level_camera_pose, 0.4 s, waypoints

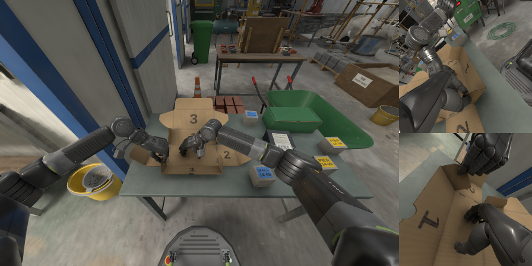R -42 579 382, 7 100 -1, -96 7 26, 62, tips 15 8 124, 21 85 125, 4 85 125, -12 86 122, -27 88 109. L -164 516 313, 0 100 -4, -100 0 -3, 0, tips 16 -40 124, 17 -51 125, 7 -45 62, -10 -42 56, -22 -42 51. Base. Head 0 45. Camera 599, 0 73 68, 100 0 0
R490645345507600499404507526062t500500500i500500500m500500500r500500500l500500500 L459629328500600496400500497000t500500500i500500500m500500500r500500500l500500500 B500500500 E500500

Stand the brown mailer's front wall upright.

R491649344512599497404512525063i502498500m501501501l500501500 L459630339500598483400500497000t502475488i505527485r500501501l501501501 E500495
